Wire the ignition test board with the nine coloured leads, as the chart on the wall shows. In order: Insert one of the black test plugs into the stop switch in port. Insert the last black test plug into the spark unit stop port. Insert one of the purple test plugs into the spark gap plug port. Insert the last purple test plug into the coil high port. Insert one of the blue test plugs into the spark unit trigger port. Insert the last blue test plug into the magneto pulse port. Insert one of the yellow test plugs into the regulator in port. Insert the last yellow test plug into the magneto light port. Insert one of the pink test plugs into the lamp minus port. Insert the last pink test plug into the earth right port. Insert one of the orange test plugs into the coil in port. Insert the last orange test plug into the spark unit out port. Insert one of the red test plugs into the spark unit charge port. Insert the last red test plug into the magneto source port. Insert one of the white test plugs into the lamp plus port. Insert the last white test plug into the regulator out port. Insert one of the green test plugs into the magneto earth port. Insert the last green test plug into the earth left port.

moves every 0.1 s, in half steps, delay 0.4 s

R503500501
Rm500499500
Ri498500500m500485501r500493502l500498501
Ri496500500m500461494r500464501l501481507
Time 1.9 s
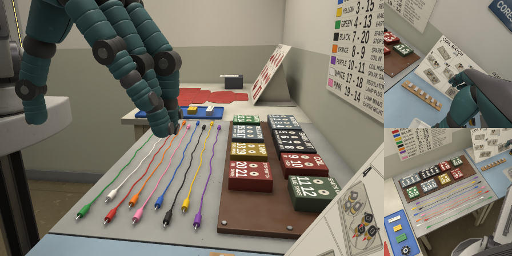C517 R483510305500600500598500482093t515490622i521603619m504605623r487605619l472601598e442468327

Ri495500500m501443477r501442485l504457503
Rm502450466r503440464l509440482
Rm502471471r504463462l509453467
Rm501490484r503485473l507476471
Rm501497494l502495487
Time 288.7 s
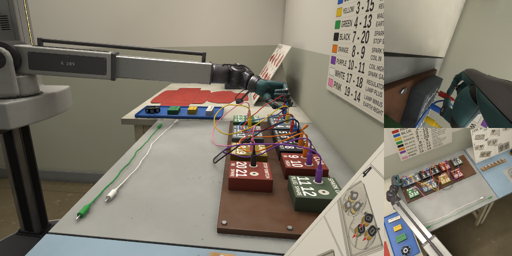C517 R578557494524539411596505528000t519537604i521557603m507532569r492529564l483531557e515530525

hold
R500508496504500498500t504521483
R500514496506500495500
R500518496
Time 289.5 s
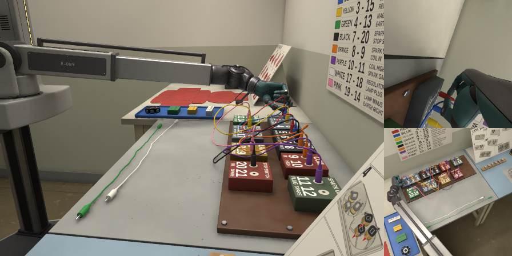C517 R578558494525541412596502529000t517538604i519556603m507532570r492529563l482531557e515532524

hold
Rt503520485i504482486
R501508497t503518487i504483488
R501504497t503517488i504485489
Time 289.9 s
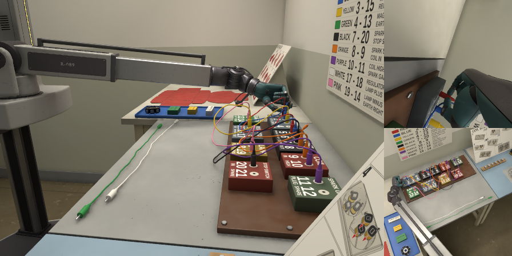C517 R578559494525541412596502529000t517538604i519556603m507532570r492529563l482531557e514533524

R501498497t502516489i503485490
R501494497t502515490i503486491
R501494497
Rt501514491i502488492
Rt502515490i503487491
Rt501515490
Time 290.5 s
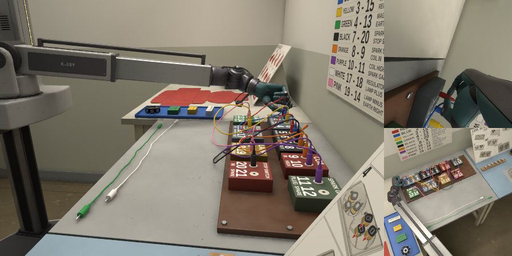C517 R578559494525541412596502528000t517538604i519556603m507532570r492529563l482531557e514532524

hold
R499498498t501510495i502492495m500500503r499500503l501500503
R499500498t500500497i500502499m500502511r499501505l500500505
Rt499494499i498509501m500503512r499502511l500500510
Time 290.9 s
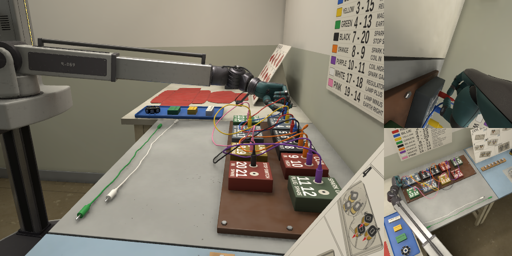C517 R578558494525541412596502528000t518537605i520556603m507532570r492529563l482531557e514532524

Rt499493500i498510502m499504510l500501511
R501500497t499493501i498508502m499502508
Rt500497500i499503501r500501503l500502505
R497498499i499500500m500500502r500501502l500501502
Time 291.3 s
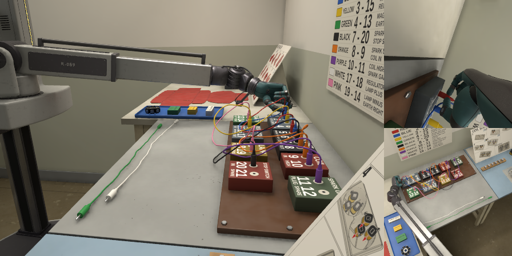C517 R578558494525541412596502528000t518537605i521556603m507533574r492529566l482531559e514532524

R484482507t500501500i500499500m500500501l500501502
R470464516
R459448521
R455440521
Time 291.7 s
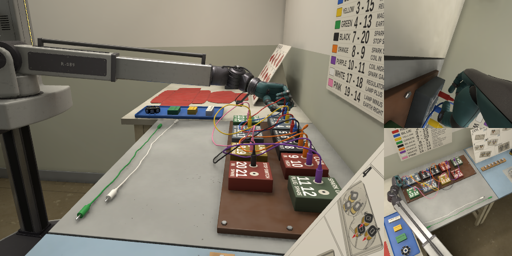C517 R578558493525541412596502528007t517529604i518566605m506536586r491531576l482532569e514532524

R465438516
R482442508
R494466501
hold
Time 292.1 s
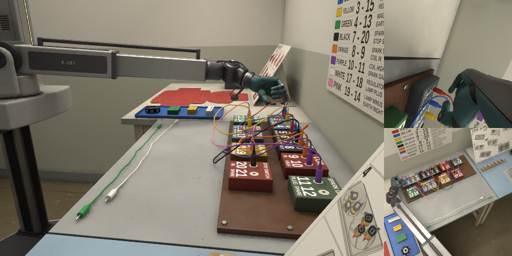C517 R572552497525541412596502529006t517530604i518565605m506536587r491532578l481532570e508526527

hold
hold
R499500498 B499499500
B496493500
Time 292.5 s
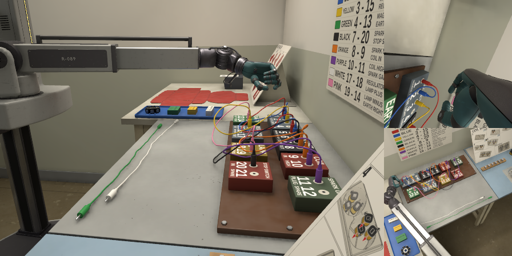C517 R567541499525541412596502529006t517530604i518565605m506536587r491532578l481532570e503516529

B490481500
B484468500
B480459500
B477454500
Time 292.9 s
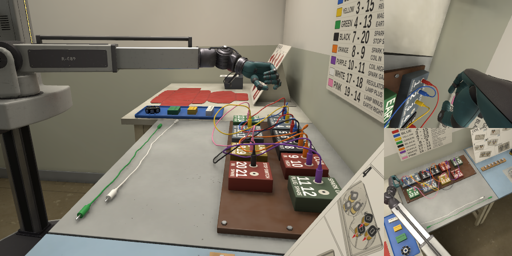C517 R567541499525541412596502528006t517530604i518565605m506536587r491532578l481532570e503516529

B477454500
B480459500
B484468500
B490480500
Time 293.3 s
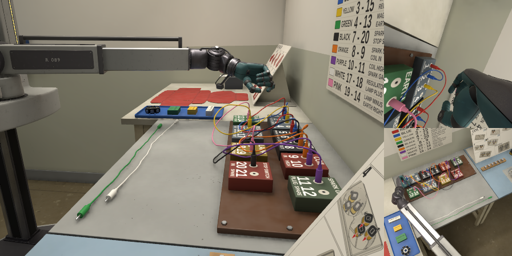C517 R557541485525541412596502528006t517530604i518565605m506536587r491532578l481532570e495516517

hold
hold
hold
hold
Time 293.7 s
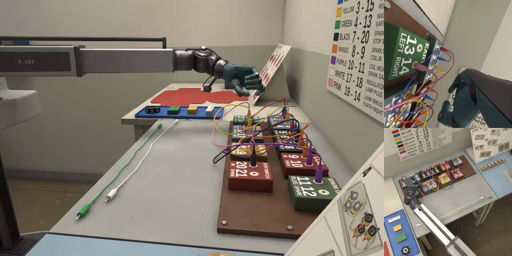C517 R545540471525541412596502528006t517530604i518565605m506536587r491532578l481532570e483516502

hold
hold
hold
R489502505509502500500
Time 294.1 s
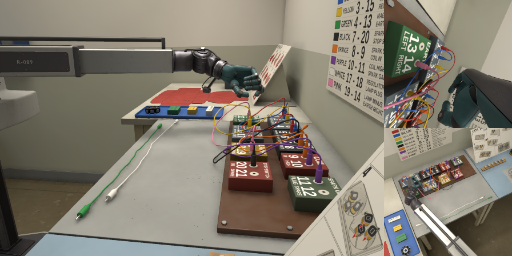C517 R545541471525541412596502528006t517530604i518565605m506536587r491532578l481532570e482516501

R475502513518506501500
R464502518524508500500
R458504524530508499500
R454506525535510499500
R453508526535512499500
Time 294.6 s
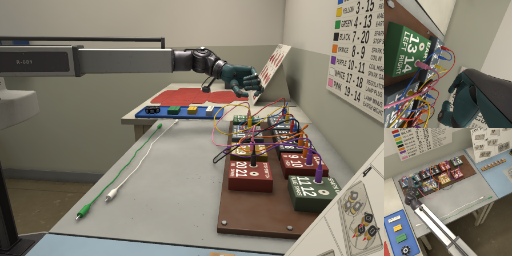C517 R544541472525543413596502528006t517530604i518565605m506536587r491532578l481532570e481516501

R453514528535512499500
R452518529536510501500
R452520529538510500500
R450522530538510500500
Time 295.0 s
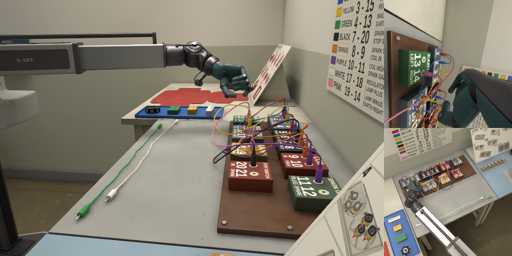C517 R535543477520561423598496522006t517530604i518565605m506536587r491532578l481532570e474511502

R450524530536510501500
R452524529536510501500
R452524531536510501500
R452524531536510501500
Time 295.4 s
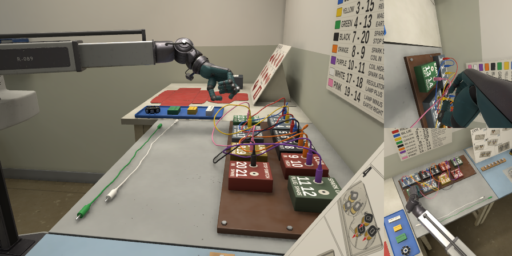C517 R524547484514579441599491512006t517530604i518565605m506536587r491532578l481532570e465509502

R452524531538510500500
R452524529538510500500
R452524529536510501500
R452524529536510501500
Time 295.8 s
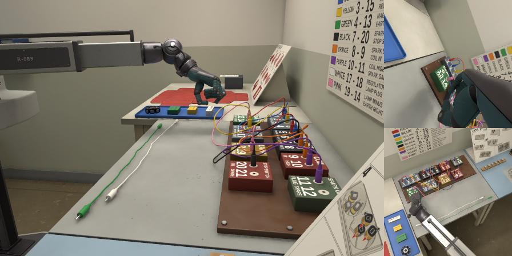C517 R513553492511592463599490502006t517530604i518565605m506536587r491532578l481532570e456510501

R452524529536510501500
R452524529536510501500
R453522528535510499500
R454522525535510499500
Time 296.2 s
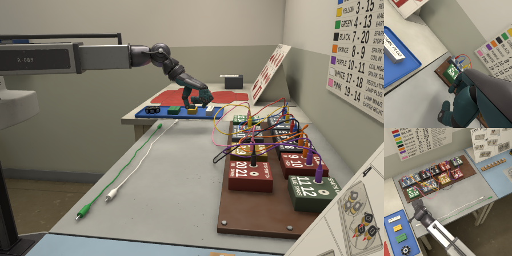C517 R502559500508599488599491492006t517530604i518565605m506536587r491532578l481532570e445512499

R458518524531508501500
R463516521527508501500
R472514515522506501500
R481510511518504501500
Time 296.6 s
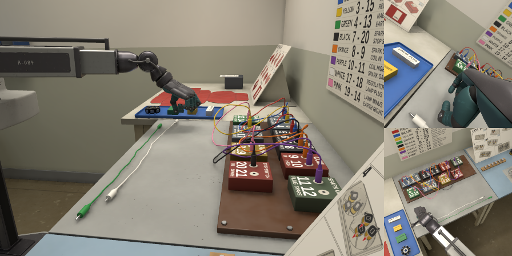C517 R491564508509599514598494482006t517530604i518565605m506536587r491532578l481532570e434517497

R489506505
hold
hold
hold
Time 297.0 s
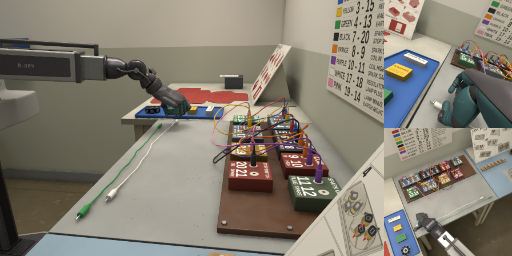C517 R483568514510594533597499475006t517530604i518565605m506536587r491532578l481532570e426521495

R500518496498502501500
R497538493498504501500
R498540495
R498532496498502501500
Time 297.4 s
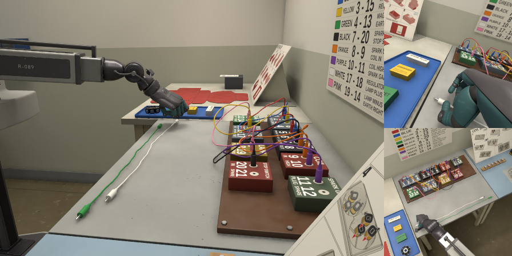C517 R482569515510592537597500475006t517530604i518565605m506536587r491532578l481532570e424522495

R501516497
hold
Rt500502500i500497500
Rt500504500i500496500
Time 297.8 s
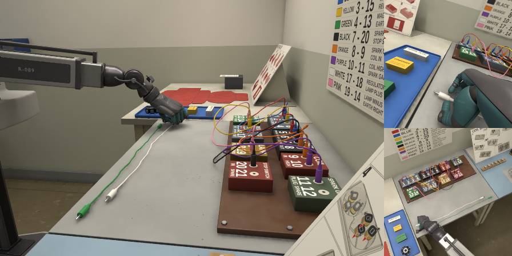C517 R481576514510593536596500473006t517530604i518565605m506536587r491532578l481532570e424527495

hold
Rt500503501i501496500
Rt499502501i500496500
Rt499502500i500496499
R502506499t499502501i499500500
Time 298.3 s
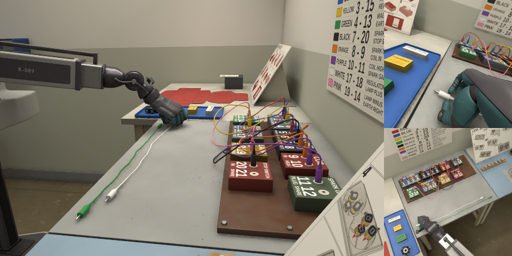C517 R481576514510593535596500472003t518532603i518563604m506536587r491532578l481532570e424528495

Rt500501499i501498498m500500499r500499499l501500500
Rt500504498i501495497m500499496r500499496l501499497
Rt500506497i502492496m500498496l502499496
R501500497m500498496r500499496
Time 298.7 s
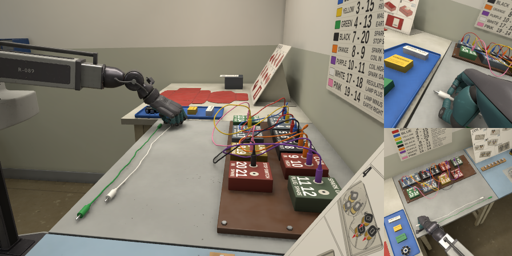C517 R481576514510593535596500472000t518535604i519559604m506536587r491532578l481532570e424528495

R501492497t500506498i501492496m500498496r500499496l502500496
R502484499m501499496r500499496l502500496
R502478499t500504498i501495498m501499496r500499496l501499496
R501476497t500502499i501497499m500499496r500499496l501499496
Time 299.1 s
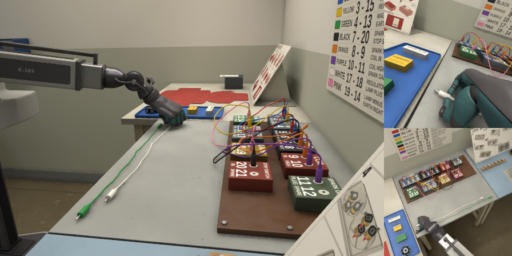C517 R481577514510593535596500472000t519536603i519558603m506535584r492531575l482531568e424528496

R501472497t499502498m500499496r500499496l500500497
R501478497m500500496r500499496
Rt500502498r500500497
hold
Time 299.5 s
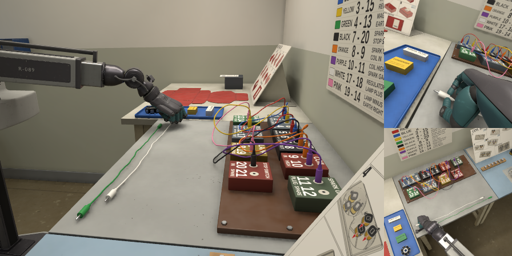C517 R481574514510593535596500472000t518536604i519557603m507533579r492530572l483531563e424526496

hold
R511490482493496499500
R523480463484494499500i500496497r500501498
R532474450475492498500
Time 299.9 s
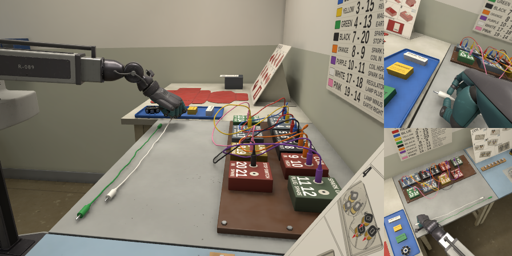C517 R481569514510593535596500472000t518537604i520558604m507533574r492529568l483531559e424522495

R539468440469490499500t500503497i501495497m500500498r500500497l501500500
R543464432466488498500t500504497i501494497r500500497l501500499
R544464429464488499500t500505497m500500497
R544462429464488499500t500506496i501492496r499500497
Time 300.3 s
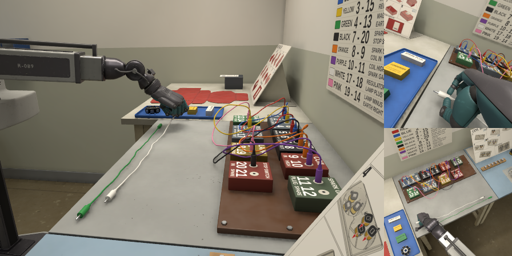C517 R484567510510595530597498475000t518537604i519558604m507533574r492529567l483531559e426520494

R544462429463488497500i502492495
R544462427463488497500t501507495i502492495
R543462430463488497500r500500498
R543462430463490497500t500507495
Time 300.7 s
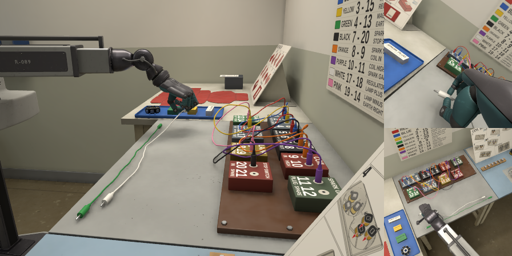C517 R493560495509599506598492485000t518537604i519558604m507533572r492529565l483531558e435513489

R543462430463490497500
R544460427463488497500
R541462426464488499500
R540464429464488499500
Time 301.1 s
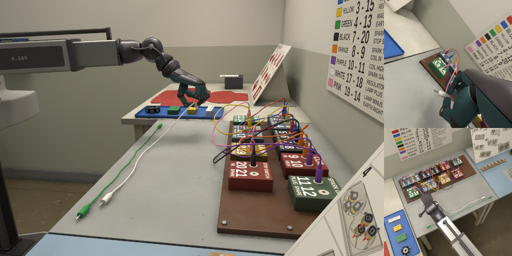C517 R503551479512597480599487497000t519537604i520557603m507533570r492529565l483531557e444507484

R542468428463488497500
R542478428463488497500
R540488429463488497500
R542496428463488497500
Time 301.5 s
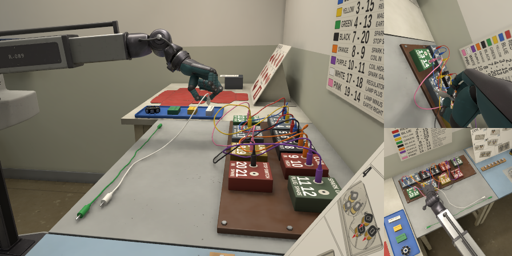C517 R512542463516588456599487509000t519537604i520557603m507533570r492529564l483531557e452503478

R540502429463488497500
R540506429463488497500
R541508431465488496500
R537518437470490496500
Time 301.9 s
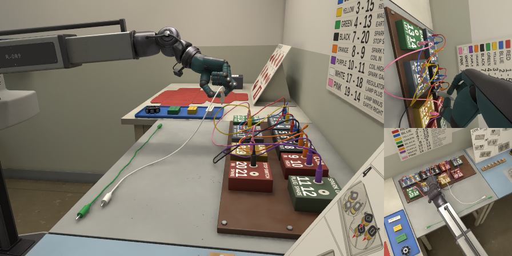C517 R521536447523573436597489522000t519537604i520557603m507533570r492529564l483531557e458503470

R529530449475492498500
R516552468484494499500
R506566489i500494497m500500499l500501500
R501562497t501505496
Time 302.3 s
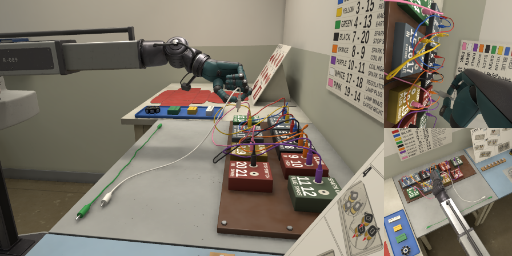C517 R531537431530554421594495532000t519537604i520557603m507533570r492529564l483531557e465509462

R500548500500500500500t500502497i499497499
R500526500i500497499m500500501l501500501
Rt499503498i501494497m500500502r499500500l501500502
hold
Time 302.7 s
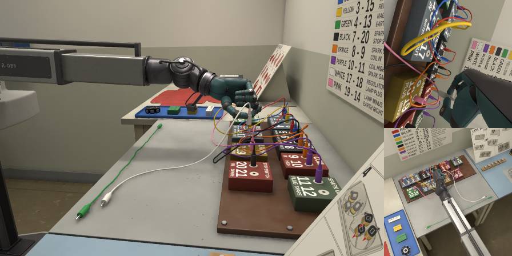C517 R536546424534543416593498537000t519537604i520557604m507533570r492529564l483531557e468521457

hold
hold
R499502498495500502500
R499504498489500505500
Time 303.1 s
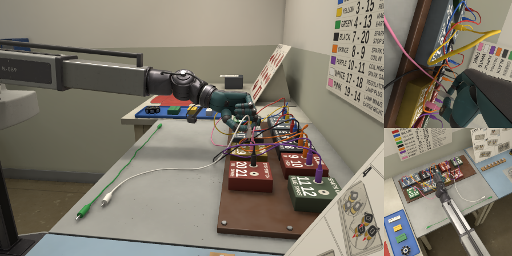C517 R536553424534543416593498537000t519537603i519558605m507533571r492529564l483531557e468527457

R503506497487500506500
R507508497487500506500
R514508498
R522506499497500503500
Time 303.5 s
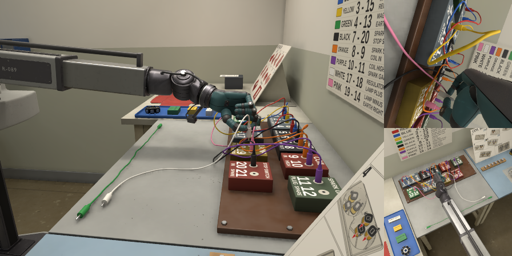C517 R535553424534542416593499537000t519537604i519558604m507533572r492529565l483531557e468527457

hold
R504500498500500500500
R497498499
R495498498
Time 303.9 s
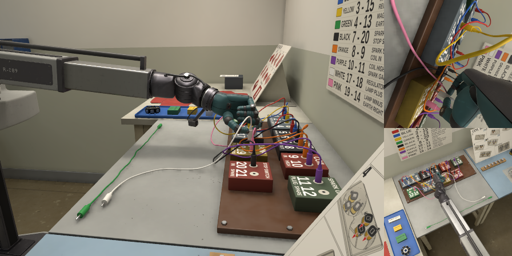C517 R537554424533536412593505537000t519537604i519558604m507533572r492529565l483531557e471529458

R493496499
R493496499
hold
hold
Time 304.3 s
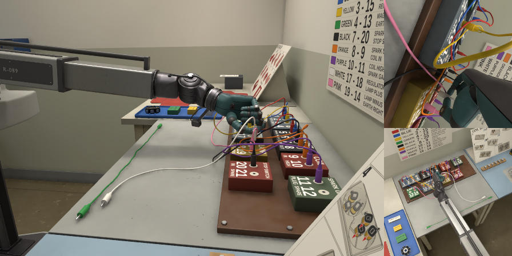C517 R539554424532535412593507537000t519537604i519558604m507533572r492529565l483531557e472529458

hold
R499502498503500497500
R499504498505500496500
R499504498
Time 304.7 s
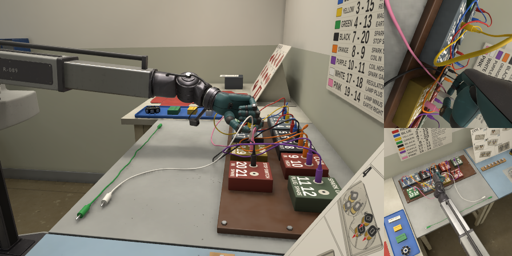C517 R537554424532535412593506537000t519537604i519558604m507533572r492529565l483531557e471529458

R501506497
R501508497
R499508498
hold
R500502500
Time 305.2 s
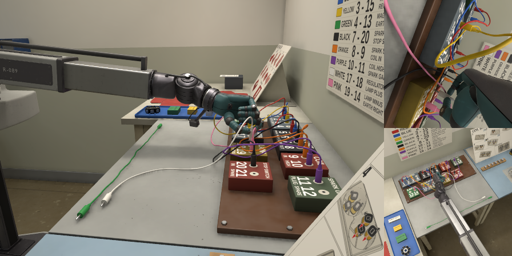C517 R537554424533536413593504537000t519537604i519558604m507533572r492529565l483531557e471530458

hold
hold
R504502498500500504500t500504498m500500501l501500502
R504502500501500506500t500508496i502490494
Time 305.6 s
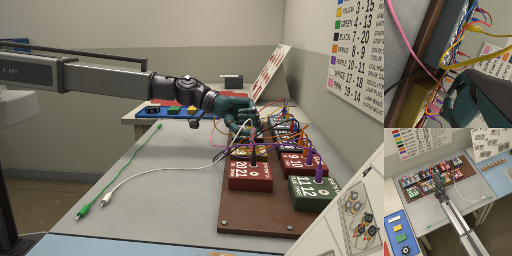C517 R537556424533536413593504537000t519537604i519558604m507533572r492529565l483531557e471531458

R504502498501500506500t500509495i502489493l501500501
R501502497t501510494m500500499r500500498l501500500
R499504498500500500500t501511493i501488492m500500498
R499506498t501513492i498487491
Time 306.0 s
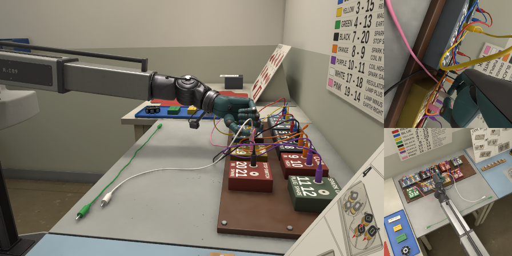C517 R538556424532537413593505537000t518537604i519558604m507533572r492529565l483531558e471530458

Rt502515490i499485489l501500500
Rt502517489i501483487r500500498
Rt503519487i503482486
Rt503518488i503484488m500500499
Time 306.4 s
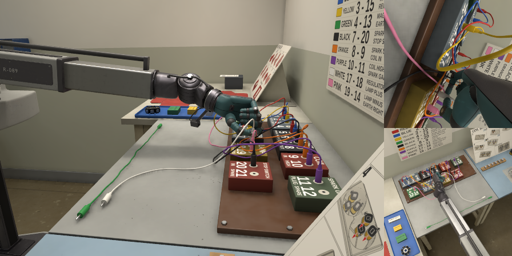C517 R538556424532538413593507537000t518537604i524557604m507533571r492529565l483531557e472530458

Rt504521485i504482485
R498506496500500496500t504522484i504481484
R497512497501500488500
R497516499
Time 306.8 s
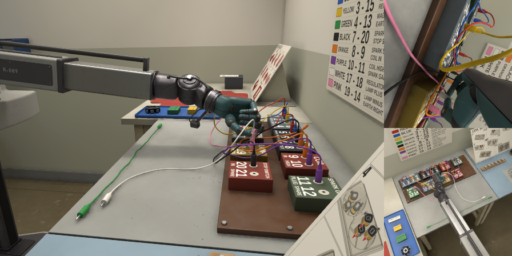C517 R538557424532538413593507537000t516537605i520556603m507533570r492529564l483531557e472530458

R501516497
R503518497
R503520497
hold
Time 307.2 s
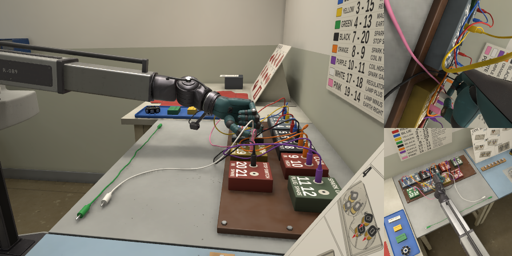C517 R537557424533537413593503537000t516537605i520556603m507533570r492529564l483531557e471532458

hold
R500508496
hold
Rt506520485i504481485
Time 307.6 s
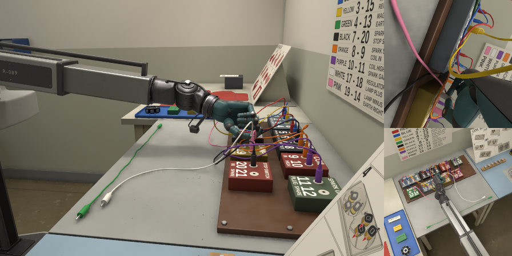C517 R537559424534536413593502537000t514537605i519556604m507533570r492529564l483531557e471534458

R501506497t506519487i504483487
R501502497t505517488i503484488
R501498497t505516489i503485489
R500492500
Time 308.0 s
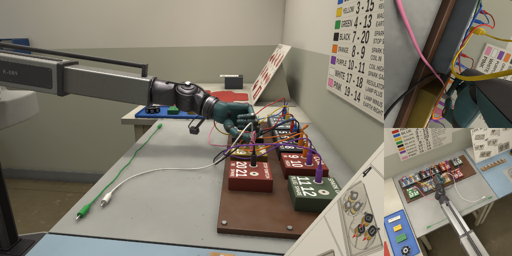C517 R537560424534536413593502537000t514537605i520556604m507533570r492529564l483531557e470535458

Rt504514491i502487491
Rt503512493i502489493
R499496498t503513492i502488492
Rt502514491i502487491
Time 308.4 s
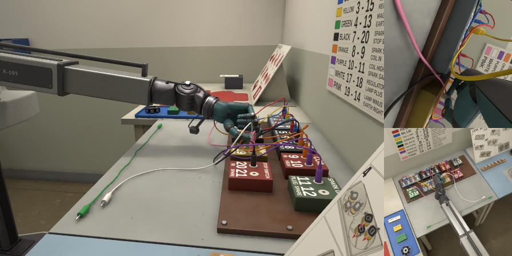C517 R537559424534537413593502537000t515537605i520556604m507533570r492529564l483531557e470534458

Rt502515490
hold
hold
R500500500t501510493i501492494m500500504r500500502l500500502
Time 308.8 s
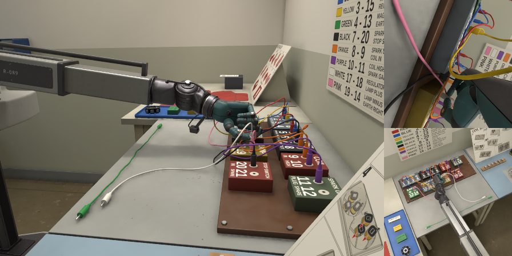C517 R537559424534536413593502537000t517537605i519556604m507533570r492529564l483531557e470534458

R500502500t501501498i500502499m499501511r499501507l500501509
Rt500494500i498509501m499502510r499502512
Rt500492501i499510502l500501510
Ri498508502m500501503r500502506
Rt500498499i499503501m500501503r500501503l500500504
Rm500501503l500501502
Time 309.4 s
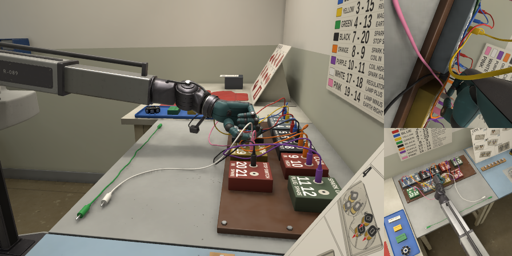C517 R537559424534536413593502537000t517537605i519556603m507532574r492529567l483531560e470534458

R498496501m500501503l500501502
R492476506m500501503
R486452513m500501503
R477432517m500501503
